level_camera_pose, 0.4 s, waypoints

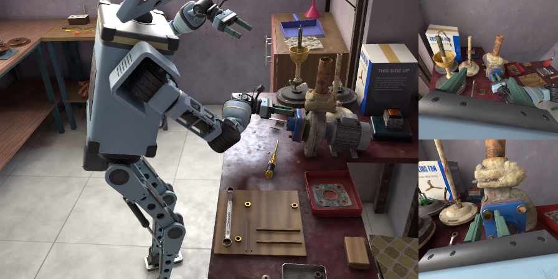R 280 870 1505, 98 15 -14, -12 -19 -98, 27. L 109 593 1706, 79 39 -48, -52 0 -85, 90. Base. Camera 1773, -3 55 83, 100 6 0
R570717626598515486488481402027 L527648677579539452448500415090 B500500500

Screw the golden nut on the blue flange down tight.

R570717626598516486502426433027
